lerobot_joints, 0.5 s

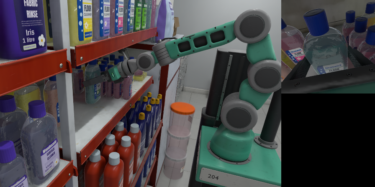R joints 97 -18 32 107 -9 -6 -5, 41 -596 108, 5 -90 -43, -100 -5 0, 91. Torso joints 540. Camera 824 -152 406, -89 -25 -37, -30 95 6
{"j1.pos": 96.8, "j2.pos": -18.1, "j3.pos": 32.3, "j4.pos": 107.0, "j5.pos": -8.8, "j6.pos": -5.6, "j7.pos": -5.2, "grip.pos": 83, "t1.pos": 540.5}

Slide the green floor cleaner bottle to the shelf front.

{"j1.pos": 98.2, "j2.pos": -27.0, "j3.pos": 32.5, "j4.pos": 116.2, "j5.pos": -9.4, "j6.pos": -6.5, "j7.pos": -5.5, "grip.pos": 74, "t1.pos": 540.7}
